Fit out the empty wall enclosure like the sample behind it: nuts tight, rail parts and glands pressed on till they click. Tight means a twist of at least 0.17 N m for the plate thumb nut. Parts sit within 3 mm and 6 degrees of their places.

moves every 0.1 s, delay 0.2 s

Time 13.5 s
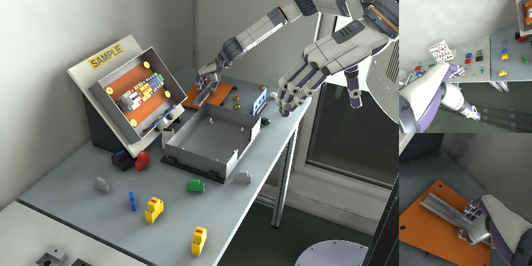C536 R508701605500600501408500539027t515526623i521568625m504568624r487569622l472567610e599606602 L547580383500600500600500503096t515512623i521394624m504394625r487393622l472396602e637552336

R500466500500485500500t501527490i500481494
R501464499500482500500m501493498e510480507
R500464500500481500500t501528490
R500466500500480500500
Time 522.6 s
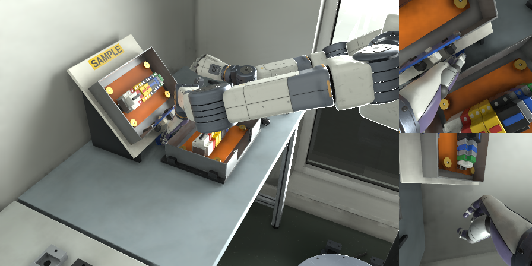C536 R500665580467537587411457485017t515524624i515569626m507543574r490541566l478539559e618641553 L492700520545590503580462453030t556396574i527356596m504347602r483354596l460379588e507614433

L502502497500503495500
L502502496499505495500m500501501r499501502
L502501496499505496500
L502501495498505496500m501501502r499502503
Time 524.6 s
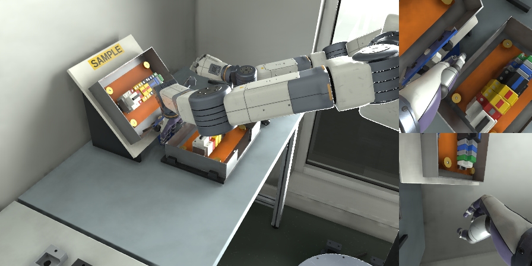C536 R500665580467537587411457485017t515524624i515569626m507543574r490541566l478539559e618641553 L491696512554582483554450432030t556396574i527356596m504346601r482356598l461380588e507615432

L503504498497503496500
hold
Lm502504504
Lm502504505
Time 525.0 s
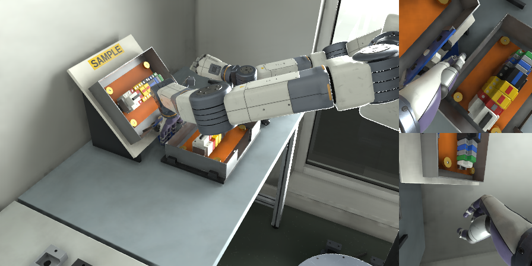C536 R500665580467537587411457485017t515524624i515569626m507543574r490541566l478539559e618641553 L491696511555581479550448430030t556396574i527356596m504346601r482356598l461379588e507616434

L504505500497500498500
L504504501495499501500m502504505r500503503e499495508
L505503502493498503500
L504503504493498504500r499502502
L504502504494498504500r499500500
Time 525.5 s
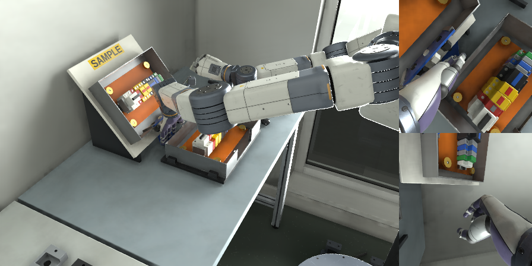C536 R500665580467537587411457485017t515524624i515569626m507543574r490541566l478539559e618641553 L491696512553582478552448432030t556396574i527356596m505346601r482356599l461379588e507614434

L504502504494498504500m499504504r500498498
L503503504496496504500m499503503r501497497
L502504504498495504500
L502505503500494504500m499502502
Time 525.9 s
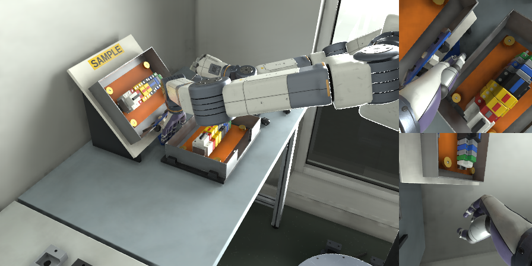C536 R500665580467537587411457485017t515524624i515569626m507543574r490541566l478539559e618641553 L492696513547584475559448438029t556396574i527356596m506348603r482357600l461379588e507612437

L502504504501494504500m498501502
L501504504502493504500m498501501
L501504504502493504500m498500500
L501504504502494503500m498501500
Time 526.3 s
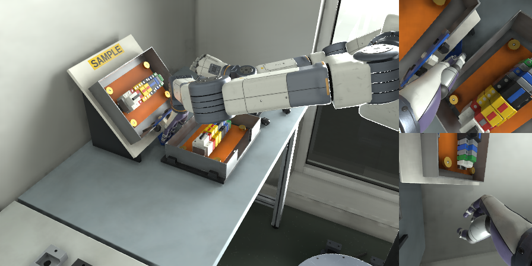C536 R500665580467537587411457485017t515524624i515569626m507543574r490541566l478539559e618641553 L492698515543588479568454444028t556396574i527356596m505349605r483355598l461379588e507612437

L501504505503494503500m499499498
L500503505503494503500m499498498
L500503505502493503500m499499499
L500503506502493503500m500499499l500501501
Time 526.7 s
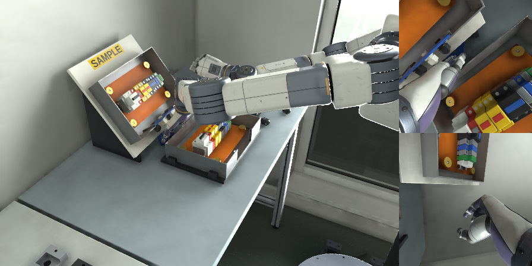C536 R500665580467537587411457485017t515524624i515569626m507543574r490541566l478539559e618641553 L493699517540590486575459448028t556396574i527356596m504350605r483355598l461379588e507612436

L501503506502494503500m500498498l499498497
L500503504502496502500m501498498
L500501502501498501500m501498498
L500500501
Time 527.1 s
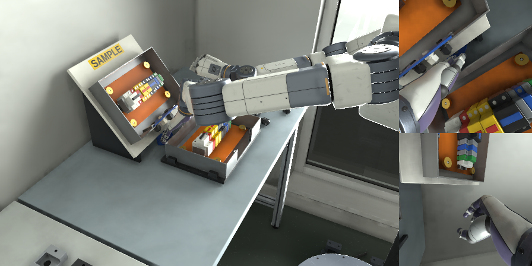C536 R500665580467537587411457485017t515524624i515569626m507543574r490541566l478539559e618641553 L493701520537593492581464455029t556396574i527356596m503348604r483355598l461380589e507613437

hold
hold
L500500500501500499500l500498497
L499500499503500497500e499499496
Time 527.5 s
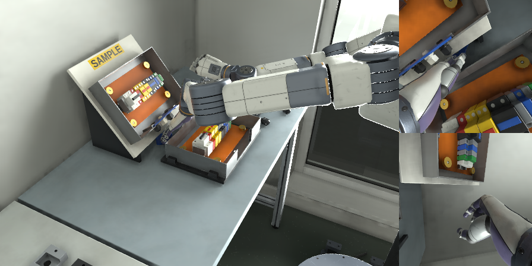C536 R500665580467537587411457485017t515524624i515569626m507543574r490541566l478539559e618641553 L493701520536593494583465456030t556396574i527356596m504347602r483355598l460379588e507613437

L499500498504499496500
L499500498504499495500
L500501499504499495500
L500501499504500495500m500501501
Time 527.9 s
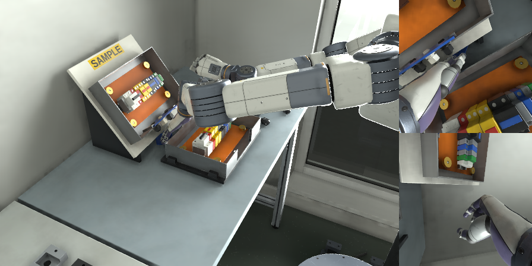C536 R500665580467537587411457485017t515524624i515569626m507543574r490541566l478539559e618641553 L493701520541591499581463455030t556396574i527356596m505346601r483355597l461380588e507613435

L500502499504500495500
L499502499503500494500m500502502
L500502498502501494500
L501502497500503495500
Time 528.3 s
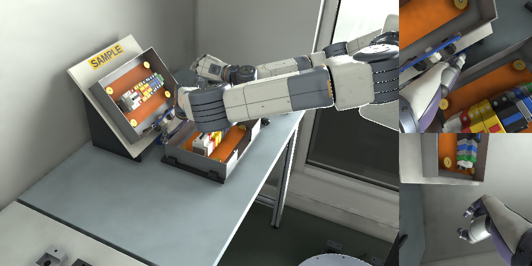C536 R500665580467537587411457485017t515524624i515569626m507543574r490541566l478539559e618641553 L492700520546589505579461453030t556396574i527356596m504346601r483354597l461380588e507614432

L502502496499505495500m500502503r499502502
L502501496498506495500
L502501495498506495500
L503501495498506494500m501502503
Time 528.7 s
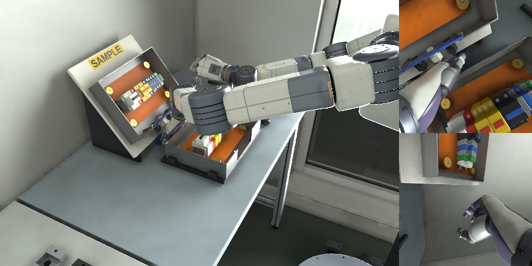C536 R500665580467537587411457485017t515524624i515569626m507543574r490541566l478539559e618641553 L492699519550587502575458449030t556396574i527356596m504346601r482354595l461380588e507614431

L503501495497506494500m501502502r500503504
L503501495497506495500m501503503r500504505
L503502495497506495500m501506506r500505505
L502502495497506495500m501506506
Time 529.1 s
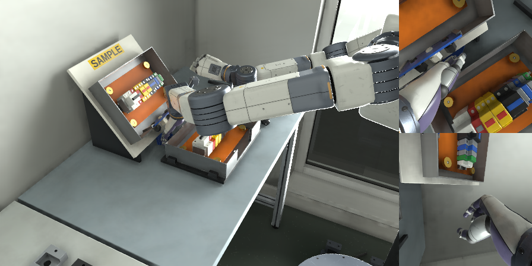C536 R500665580467537587411457485017t515524624i515569626m507543574r490541566l478539559e618641553 L493698517553585497570455445030t556396574i527356596m504346601r483353596l461380588e507615431

L503503495497506496500m501501500r499503503
L503504495497507496500m501500498
L502503495497507495500m501499497
L502503495497507495500m501499497r498503503
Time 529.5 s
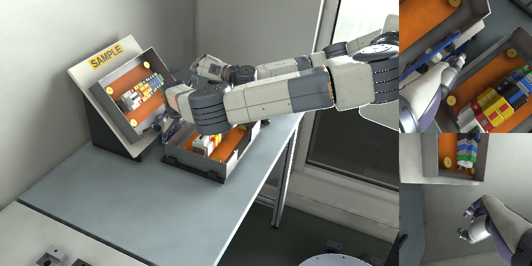C536 R500665580467537587411457485017t515524624i515569626m507543574r490541566l478539559e618641553 L492697515554584492565452440028t556396574i527356596m504349605r483356598l461380588e507615432

L501503495497507495500m501500497r498502503
L502503495497507495500m501500497
L502503495497506495500m501500497r498502502
L501503495497506495500m501498496
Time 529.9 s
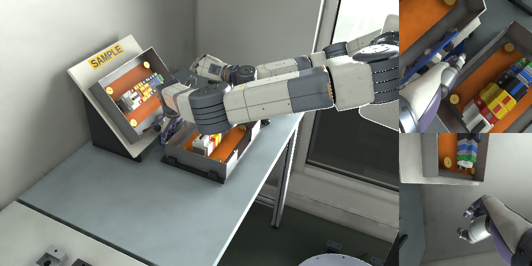C536 R500665580467537587411457485017t515524624i515569626m507543574r490541566l478539559e618641553 L492696513555582485557449435029t556396574i527356596m504347601r482355598l461379588e507615433

L501503496497507496500m501496495
L501503496497507496500m501501502
L501503497498505496500m500499501r500504505
L501504498498503496500m499501503
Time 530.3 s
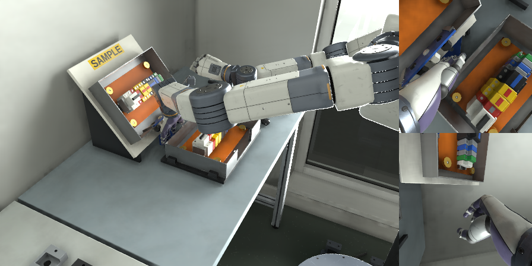C536 R500665580467537587411457485017t515524624i515569626m507543574r490541566l478539559e618641553 L491696512555580478550447432031t556396574i527356596m505344597r481354596l461379588e507615434

Lm499502503r501505505
Lm499502503r501504505
Lm499502503r501505505
L504505500497500499500m499502503r502505505
L504505502496499502500m499504505r502504504e499495506
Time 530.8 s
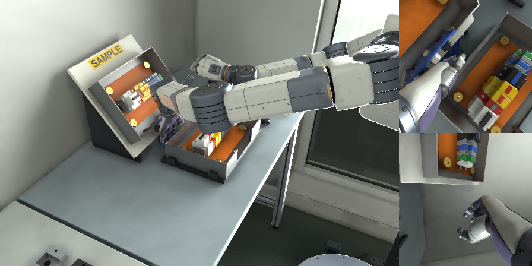C536 R500665580467537587411457485017t515524624i515569626m507543574r490541566l478539559e618641553 L491695511556580478549447431031t556396574i527356596m505344599r481355597l461379588e508615435

L504504503495498504500m499504505
L504504503494497505500r501503503
L503504504494497505500m499504504r500499499l500501501
L502503504495497506500m499503503r499497497l499498497
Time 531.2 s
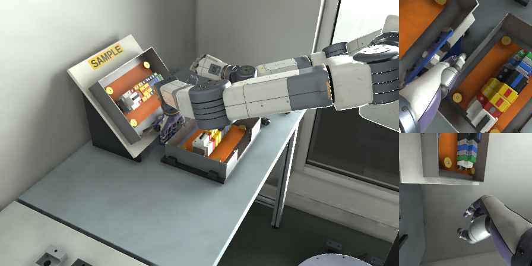C536 R500665580467537587411457485017t515524624i515569626m507543574r490541566l478539559e618641553 L491696512552582477553448433030t556396574i527356596m505346601r483358600l461379588e507613435

L502503503497496505500m498503503
L502504503499495504500
L501503504501494503500m500501501r500499499
L501503504501493503500
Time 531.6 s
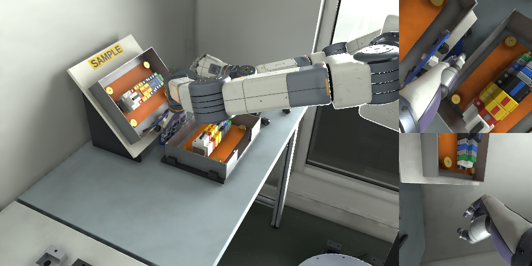C536 R500665580467537587411457485017t515524624i515569626m507543574r490541566l478539559e618641553 L492697514545586476562450440029t556396574i527356596m504349604r482356598l460380588e507611437

L501503503501493504500m500499499
L501504504502494504500m500498498l500498497
L500503504502494504500m500498498
L501503504502494503500m500498498
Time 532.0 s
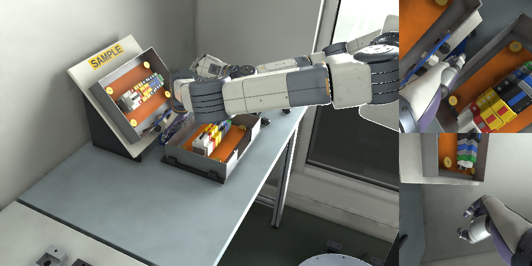C536 R500665580467537587411457485017t515524624i515569626m507543574r490541566l478539559e618641553 L492698516543588481569454444028t556396574i527356596m504349605r482355597l460379588e507611437

L501503504502493503500
L501504504502493503500
L500504504503494503500
L500504504503494503500
